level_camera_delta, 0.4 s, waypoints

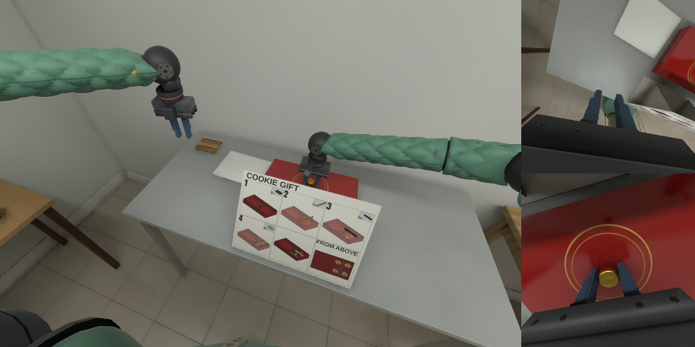R 211 686 600, 0 100 0, -94 0 34, 35. L -248 414 574, 1 100 0, 99 -1 -14, 24. Base. Head 9 46. Camera 1566, 0 72 69, 100 0 0

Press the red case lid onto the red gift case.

R501427500500500500520 L500500500 B500500500 E500500
